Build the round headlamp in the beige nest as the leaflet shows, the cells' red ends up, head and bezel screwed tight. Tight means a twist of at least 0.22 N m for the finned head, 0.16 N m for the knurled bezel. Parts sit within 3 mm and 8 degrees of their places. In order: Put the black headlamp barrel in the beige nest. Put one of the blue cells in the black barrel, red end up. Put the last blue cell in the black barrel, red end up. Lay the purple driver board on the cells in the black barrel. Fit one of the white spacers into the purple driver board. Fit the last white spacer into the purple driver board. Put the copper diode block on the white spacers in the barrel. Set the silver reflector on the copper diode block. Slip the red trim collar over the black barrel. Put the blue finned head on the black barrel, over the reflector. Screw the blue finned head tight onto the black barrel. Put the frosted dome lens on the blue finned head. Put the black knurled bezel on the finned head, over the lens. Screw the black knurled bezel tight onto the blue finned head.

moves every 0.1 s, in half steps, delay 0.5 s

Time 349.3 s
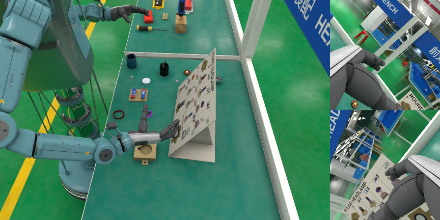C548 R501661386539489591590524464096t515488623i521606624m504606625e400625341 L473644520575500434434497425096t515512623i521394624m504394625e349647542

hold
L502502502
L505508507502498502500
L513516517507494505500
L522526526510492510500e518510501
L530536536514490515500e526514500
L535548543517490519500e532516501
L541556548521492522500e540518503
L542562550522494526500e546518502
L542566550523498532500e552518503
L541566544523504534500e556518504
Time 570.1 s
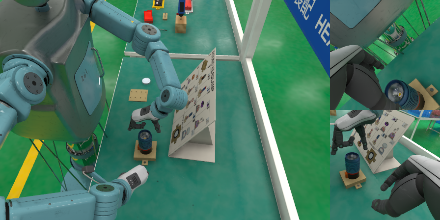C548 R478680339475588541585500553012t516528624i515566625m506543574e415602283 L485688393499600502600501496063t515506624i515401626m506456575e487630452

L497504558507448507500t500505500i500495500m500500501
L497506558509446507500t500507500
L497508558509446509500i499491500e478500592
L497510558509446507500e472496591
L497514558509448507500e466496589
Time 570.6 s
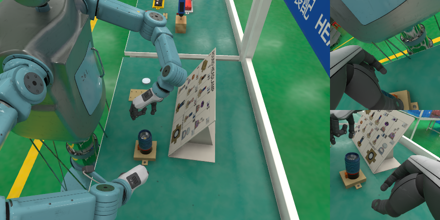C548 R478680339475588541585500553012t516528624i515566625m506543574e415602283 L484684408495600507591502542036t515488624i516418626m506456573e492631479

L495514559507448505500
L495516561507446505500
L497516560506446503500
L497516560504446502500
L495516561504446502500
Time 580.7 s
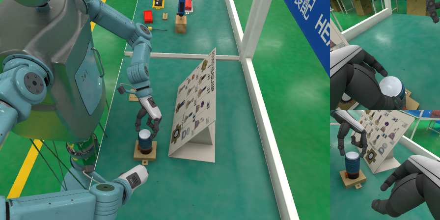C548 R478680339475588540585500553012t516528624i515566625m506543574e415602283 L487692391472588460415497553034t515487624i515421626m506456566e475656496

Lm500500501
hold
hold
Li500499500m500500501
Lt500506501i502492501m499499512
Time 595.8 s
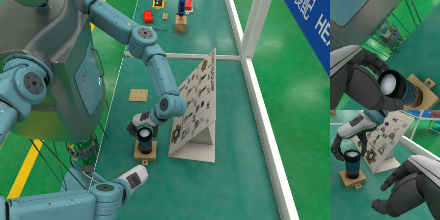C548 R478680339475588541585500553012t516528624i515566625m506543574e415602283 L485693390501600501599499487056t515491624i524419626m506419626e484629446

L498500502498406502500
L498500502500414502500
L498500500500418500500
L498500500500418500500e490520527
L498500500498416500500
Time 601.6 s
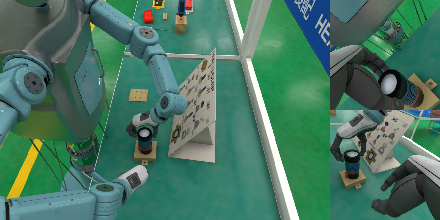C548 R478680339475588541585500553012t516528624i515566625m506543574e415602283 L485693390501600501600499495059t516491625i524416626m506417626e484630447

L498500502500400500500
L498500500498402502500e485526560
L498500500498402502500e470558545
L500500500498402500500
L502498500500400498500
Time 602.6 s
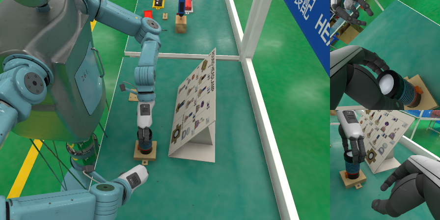C548 R478680339475588540585500553012t516528624i515566625m506543574e415602283 L485693391499600501482499598063t515492625i524414626m506415626e485644487

L500502500502412500500e477514422
L500500500502432498500e488498437
L500500500502460498500
L498500500502484500500
hold
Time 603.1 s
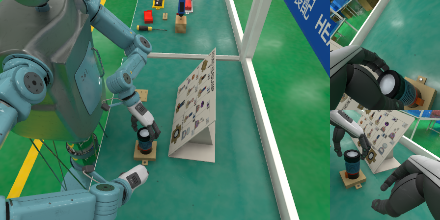C548 R478680339475588540585500553012t516528624i515566625m506543574e415602283 L485693390499600498410500544063t515492625i524414626m506415626e475658476

hold
Lm500502500
L502502500t500496500i500504500m500505500
L502502500500502500500
L500500500500506500500i500504500m500505500
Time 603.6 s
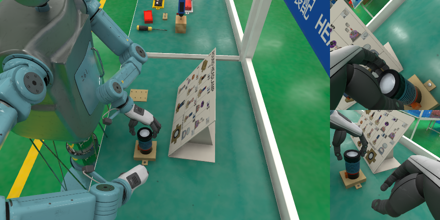C548 R478680339475588540585500553012t516528624i515566625m506543574e415602283 L485693391500600499400500503063t515492625i524414626m506415626e471660463

L500500500500524500500t500496500i500505500m500500499
L500500500500546500500t500496500
L500500500500572500500t500501500i500501500e538474563
L500500500500592500500t500497500i500502500m500504500
L500500500500600502500t500492499i499505499m500506499
L500500500500602502500t501487498i499507499m500508499e538444569
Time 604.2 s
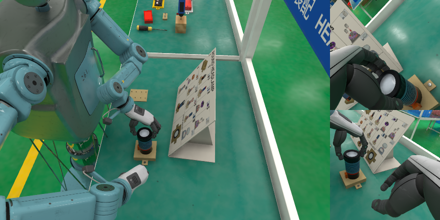C548 R478680339475588541585500553012t516528624i515566625m506543574e415602283 L485693390500600499400500507055t515489625i524418626m506419626e472660463

L500500500500604502500
L500500500500602502500t500487498i499507499m500508499
L500500500498598502500
L502500500498592502500
L502500500500588500500t500487499
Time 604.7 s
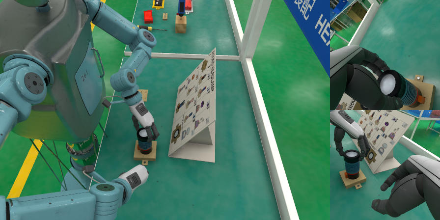C548 R478680339475588541585500553012t516528624i515566625m506543574e415602283 L485693390499600500431499572052t515487625i524420625m506420625e480652479

L502500498500588500500
L500500500500592500500
L498500500500598502500
L498500500500602502500
L498500498500604500500
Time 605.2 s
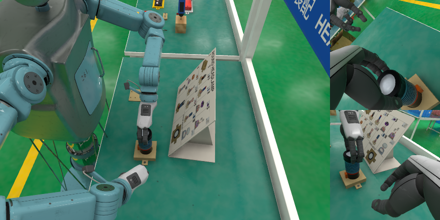C548 R478680339475588540585500553012t516528624i515566625m506543574e415602283 L485693391499600501512499599051t516487624i524421625m506421625e489636485

L498500498500604500500
L498500498500604500500
L498500500500594500500
L500500500500576498500
L500500500500552498500
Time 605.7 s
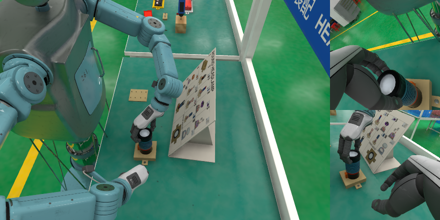C548 R478680339475588540585500553012t516528624i515566625m506543574e415602283 L485693390500600501583500555051t516487624i524421625m506421625e490634470

L500500500500526498500
Lt499486499i500506500
hold
hold
Lt499492499i500503499m500504499
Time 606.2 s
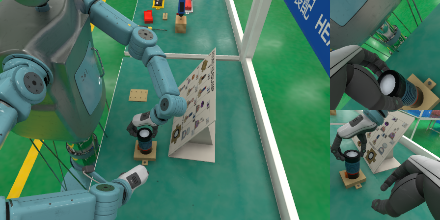C548 R478680339475588540585500553012t516528624i515566625m506543574e415602283 L485693390500600500598500479051t516487624i524421625m506421625e483631445

Lt500499500i499500500m500501500
L500500500500498500500t500501500i499499500m500499500e504496498
L500500500500494500500t500502500i500498500m500498500e506496501
L502500500500476500500t500502500i500498500m500498500e512500519
L502500500500454500500t500502500i500497500m500497500
L502500502500428500500t500503500i500496500m500495500
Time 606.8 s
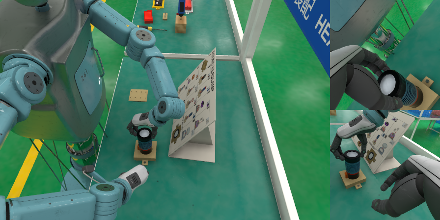C548 R478680339475588540585500553012t516528624i515566625m506543574e415602283 L485693390501600500596499472052t515488625i524421625m506421625e482630442

L500502502500408500500t500502500m500496500
L500500502500400500500e528518608
L502500502500398500500
L502500500498396502500e515504601
L500500500498398502500
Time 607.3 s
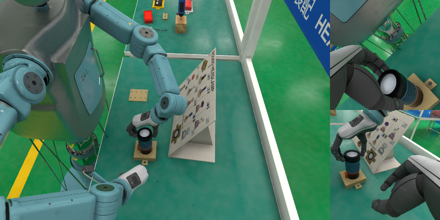C548 R478680339475588541585500553012t516528624i515566625m506543574e415602283 L485693390501600501600499496058t516491625i524418626m506418625e484630446

L498498502498404500500
L498498502498412500500e497502556
L498500500498414502500
L498500500500414502500
L500500500500412500500
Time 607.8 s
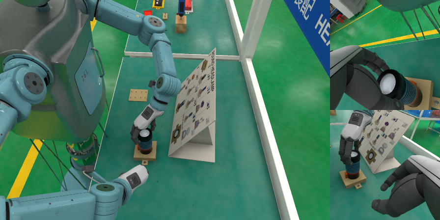C548 R478680339475588541585500553012t516528624i515566625m506543574e415602283 L486694390500600502565499576062t516492625i524415625m506415625e490634472

L502500500500406500500
L502500500500400498500
L502498498500396498500
L502500498500396498500
L500500500500396500500
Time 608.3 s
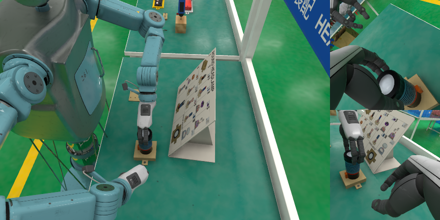C548 R478680339475588541585500553012t516528624i515566625m506543574e415602283 L485693391499600501491499600062t516492625i524415625m506415625e490635486

L500500500500402500500
L498500500502418498500e465528427
L500502500504442498500
L500502500502470500500
hold
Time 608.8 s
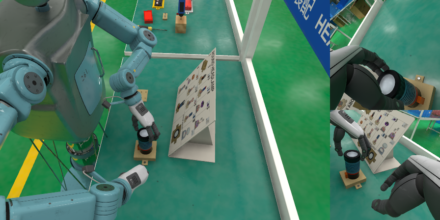C548 R478680339475588540585500553012t516528624i515566625m506543574e415602283 L485693390499600499416499554062t516492625i524415625m506415625e481651478

hold
hold
L500500500t500499500i500501500m500501500
Lt500495500i500505500m500505500
L500500500502502500500
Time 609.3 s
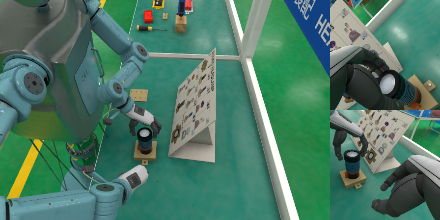C548 R478680339475588540585500553012t516528624i515566625m506543574e415602283 L485693390500600499400500503062t516492625i524415625m506415625e473658463

L500500500500506500500i500505500m500505500
L500500500500524500500t499496500i499500500m500505500
L502500500500546500500t499499500i500501500m500501500
L502502500500572500500t500493499i500503499m500502499e536472563
L500502500500592500500t500488499i500506500m500504499
L500500500500600500500t500487499i499506500m500506499
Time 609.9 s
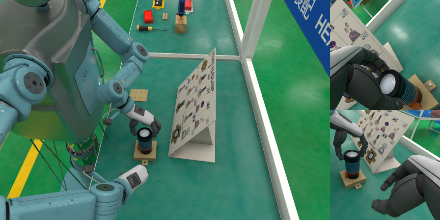C548 R478680339475588540585500553012t516528624i515566625m506543574e415602283 L485693391500600499400500505055t516488625i524418625m506418625e473658463

L500500500500602502500t500486499i499508500m500507499
L500500500500604502500m500508499e539434553
L500502498500602502500
L500502500498596502500t501487498
L500502500498588502500
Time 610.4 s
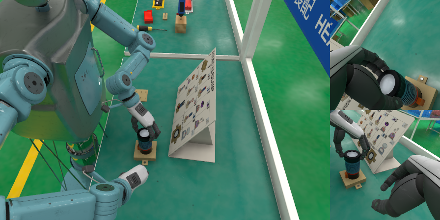C548 R478680339475588541585500553012t516528624i515566625m506543574e415602283 L485693391500600500419500559052t516487624i524420625m506420625e479653475

L502502500500586500500
L500500498500586500500
L500500498500588500500
L498500498500594502500
L498502500500600500500
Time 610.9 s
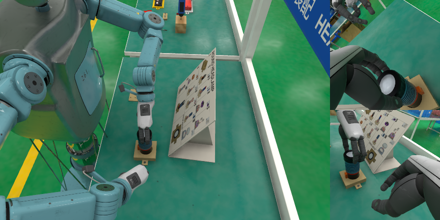C548 R478680339475588540585500553012t516528624i515566625m506543574e415602283 L485693391499600501495499600051t515487625i524420626m506421625e489637486

L498502498500604500500
L496500498500604500500t499486498m501506499
L496500500500604500500
L498502500500598498500
L498500500502582498500e470478414
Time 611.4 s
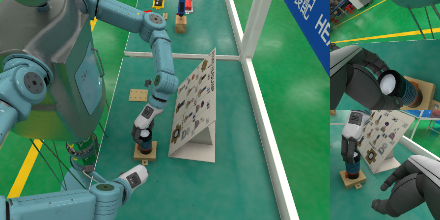C548 R478680339475588540585500553012t516528624i515566625m506543574e415602283 L486694390500600501569499573051t517487624i524420626m506421625e491632475

L498500500502558498500
L500500500502530498500
hold
L500500500502502500500
hold
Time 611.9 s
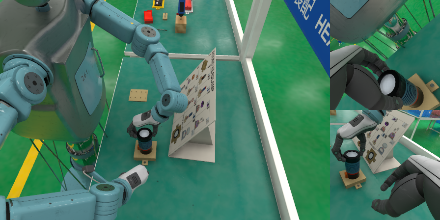C548 R478680339475588540585500553012t516528624i515566625m506543574e415602283 L485694390500600500600500492051t516487624i524421626m506421625e486631450

hold
Lt499487499i500506499m500505499
Lt499494500i500503500m500502500
L502502500t500501500i500499500m500499500
L502502500500494500500t500501500
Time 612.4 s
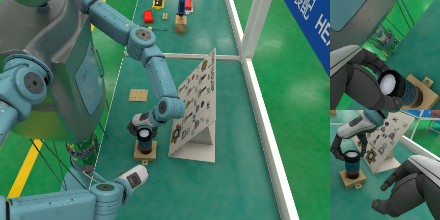C548 R478680339475588540585500553012t516528624i515566625m506543574e415602283 L485694390500600501596500472051t516487624i524421626m506421625e482629442

L500500500500476500500t500501500i500498500m500498500
L500500500498454500500t500502500i500498500m500498500
L502500502500428500500t500504500i500496500m500496500e531512576
L502500502500408500500i500496500m500496500
L502500502500400500500t499502500
L500500502498398500500t499500500m500498500e522510608
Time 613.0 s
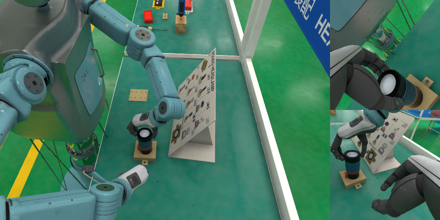C548 R478680339475588540585500553012t516528624i515566625m506543574e415602283 L485694390500600501597500474054t516489624i524419626m506420625e482629442

L500500500498398500500
L500498500498398500500
L498500500498406502500
L498500502498414502500e501494552
L500500502500416502500
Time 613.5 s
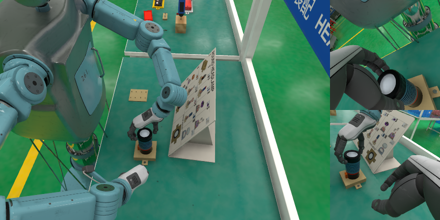C548 R478680339475588541585500553012t516528624i515566625m506543574e415602283 L486694390501600502592499539063t516493624i524415626m506415625e489633462

L498498500500418500500e490522527
L498500500500416500500
L502500500500408500500
L502498498498400500500
L502498498498398498500
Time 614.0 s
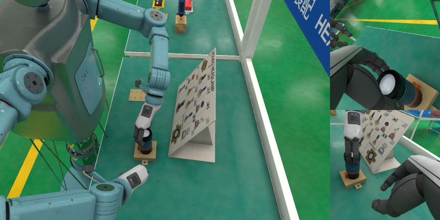C548 R478680339475588541585500553012t516528624i515566625m506543574e415602283 L486694391500600501530499595063t515492624i524415626m506415625e491631482

L502500500500396498500e465558441
L502500500502396500500
L500500498502400500500
L498502500502416498500
L498500500502436498500e472518440
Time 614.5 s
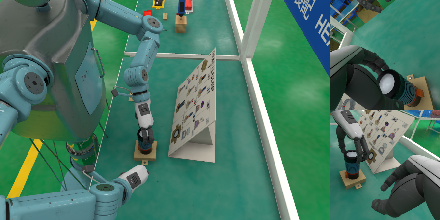C548 R478680339475588540585500553012t516528624i515566625m506543574e415602283 L485694391498600500452499588063t515492624i524415626m506414625e486643485

L500500500502464500500
hold
L500502502
hold
hold
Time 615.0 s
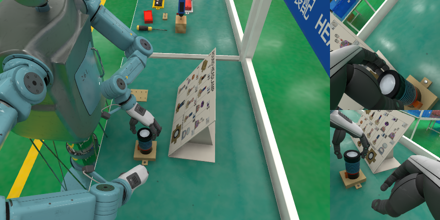C548 R478680339475588540585500553012t516528624i515566625m506543574e415602283 L485693390499600498402500519063t515492624i524415626m506414625e476656467

hold
Lt500497500i500502500m500503500
Lt500495500i500504500m500505500
L502500498500502500500t500495500m500505500
L502500498500506500500t500495500i500504500m500505500
L500500500500524500500t500496500i500505500m500499500
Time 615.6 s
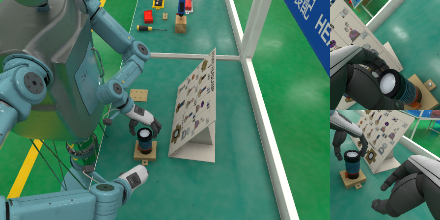C548 R478680339475588541585500553012t516528624i515566625m506543574e415602283 L485693391500600499400500504063t515492624i524415626m506414625e474657463

L500500500500546500500t500501500i500505500m500499500
L502500500500572500500t500498500i499501500m500502500
L500502500500592500500t500492499i499503499m500506499e541460575
L500502500500600500500t500486498i499504499m500508498
L500500500500602502500i500506499
L500500500500602502500t500486499i500507500m500507499e535434553
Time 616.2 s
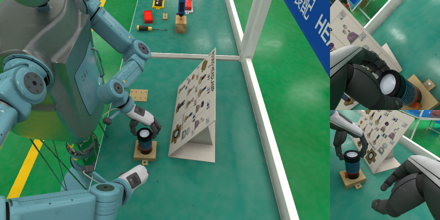C548 R478680339475588541585500553012t516528624i515566625m506543574e415602283 L485693390500600499401500511054t515488624i524419626m506419626e475656465

L500500500498602502500
L500500500498596502500t499486499
L502500500500586502500
L502500498500582500500
L502502498500582500500
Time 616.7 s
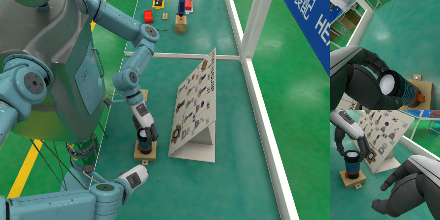C548 R478680339475588541585500553012t516528624i515566625m506543574e415602283 L485694390500600501438499579051t516486624i524420625m506420625e484646482

L500500498500584500500
L500502500500590502500
L498502498500598502500
L498502498500604500500
L496502498500606500500
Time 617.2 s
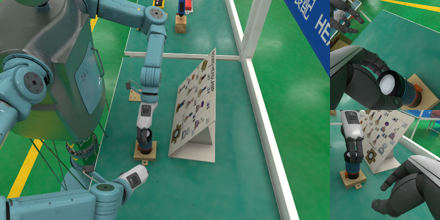C548 R478680339475588540585500553012t516528624i515566625m506543574e415602283 L485694390500600501517499599051t515486625i524421626m506420625e492630483

L496502500500604500500e472502392
L496502500502600500500
L496502500502586500500
L496500500502564500500
L498500500502536500500
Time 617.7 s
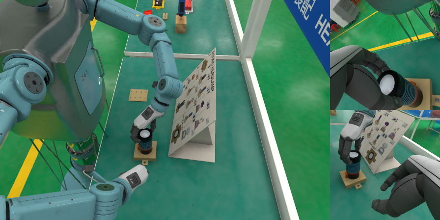C548 R478680339475588540585500553012t516528624i515566625m506543574e415602283 L486694390500600501584499554051t516486625i524421626m506420625e490632467

hold
L498502502502504500500
hold
hold
hold
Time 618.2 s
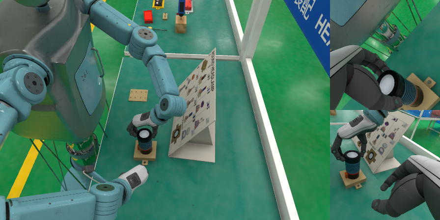C548 R478680339475588540585500553012t516528624i515566625m506543574e415602283 L485694390500600500598500478051t515486625i524421626m506420626e483630444

Lt500493499i500503499m500504499
L500502500500498500500t500499500i500500501m500501500
Lt500501500i500499500m500499500
L500500500500494500500t500501500i500498500m500498500
L500500500500476500500t500502500i500498500m500497500
L500500500500454500500t500502500i500497500m500497500
L502502500500428500500t499504500i500495500m500496500e528512570
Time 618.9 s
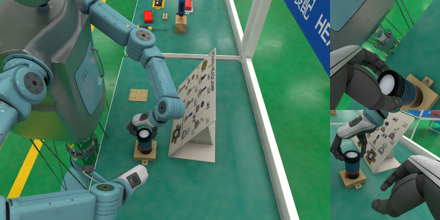C548 R478680339475588540585500553012t516528624i515566625m506543574e415602283 L485694390501600501596500472051t515487625i524421626m506420626e482630442

L502500502500410500500
L502498502500400500500t500502500i499498500
L500500502498396502500
L500500500498396502500t500499500e513508603
L500500500498398500500
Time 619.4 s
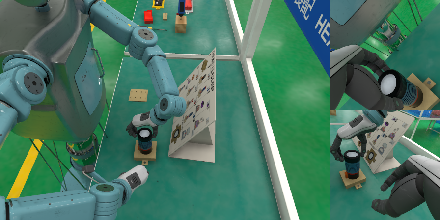C548 R478680339475588541585500553012t516528624i515566625m506543574e415602283 L485694390501600501599499489058t516490625i524418626m507417626e484631447

L500498502500402500500
L498498502498406502500e487524561
L500498500498406502500e476548544
L500500500500406500500
L502500500500404500500
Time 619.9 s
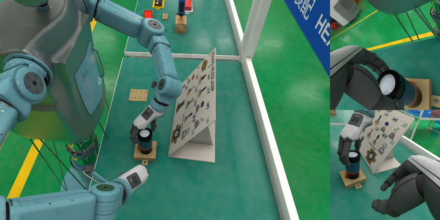C548 R478680339475588541585500553012t516528624i515566625m506543574e415602283 L485694390500600501571499570063t515492625i523415626m507414626e490635472

L502500500500400500500
L502500500500396498500
L500500498500396498500
L500500498500396498500
L500500500502396498500
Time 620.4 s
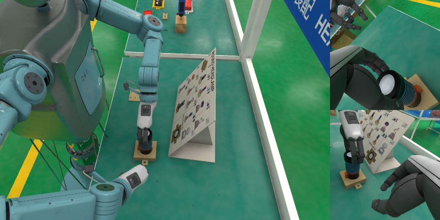C548 R478680339475588541585500553012t516528624i515566625m506543574e415602283 L485694391499600501494499600062t515492625i523415626m507414626e487641486

L500500500502408500500e467522421
L498500500502428500500e486500435
L500502500502454500500
L500502500
hold
